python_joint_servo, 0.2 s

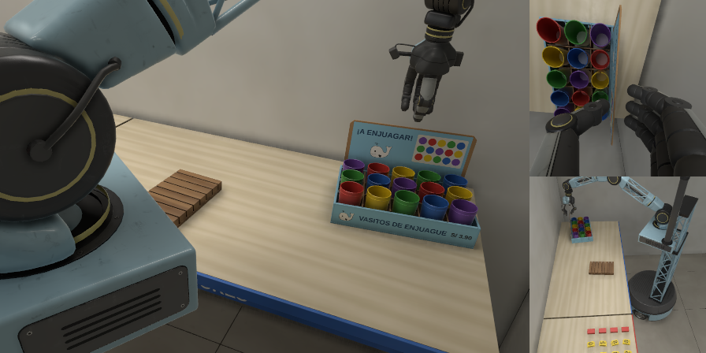R joints -8 57 4 57 0 60 -31, 953 178 258, 9 8 -99, 74 66 12, 26, tips 0 -26 176, 30 24 178, 0 24 178, -30 24 178. Torso joints 627. Base. Camera 47 -386 584, 53 70 -49, 82 -58 5
arm.servo_j([-0.146, 0.998, 0.069, 0.993, 0.007, 1.046, -0.550])
arm.gripper.move(0.026)
arm.move_thumb(0.000, -0.026, 0.176)
arm.move_index(0.030, 0.024, 0.178)
arm.move_middle(0.000, 0.024, 0.178)
arm.move_ring(-0.030, 0.024, 0.178)
torso.move(0.627)
base.move(0.000, 0.000, 0.000)

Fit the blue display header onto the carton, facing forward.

arm.servo_j([-0.146, 0.978, 0.070, 0.971, 0.007, 1.090, -0.547])
arm.gripper.move(0.033)
arm.move_thumb(0.000, -0.030, 0.176)
arm.move_index(0.030, 0.028, 0.178)
arm.move_middle(0.000, 0.028, 0.178)
arm.move_ring(-0.030, 0.028, 0.178)
